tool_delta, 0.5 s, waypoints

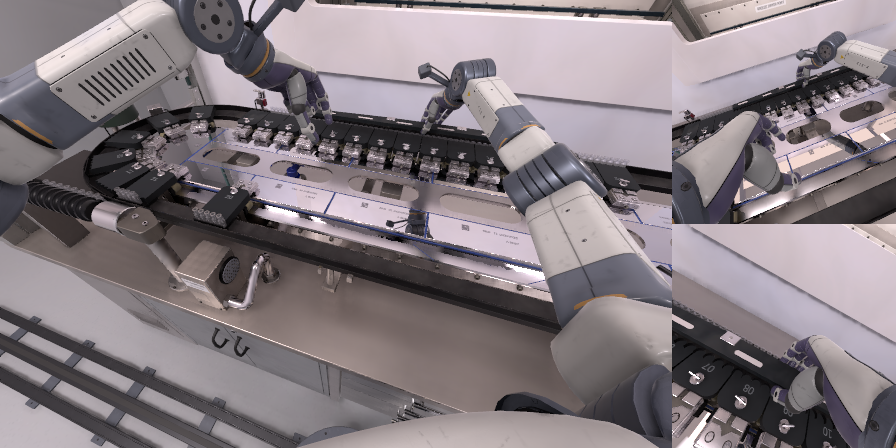R 272 375 754, -22 97 12, 26 -6 96, 35, tips 15 27 124, 21 78 125, 4 77 125, -13 76 121, -28 84 110. L -28 220 447, 40 91 -13, -32 0 -95, 37, tips 15 -11 125, 15 -82 126, 6 -44 74, -10 -40 66, -21 -39 60. Base. Camera 460, 0 73 68, 100 0 0

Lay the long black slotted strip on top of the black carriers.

R492497530500501501485t503535484i500479495m501488497r500495499 L500501499500500500499t501501500i500500500m500500500r500500500l500500500 B500500500
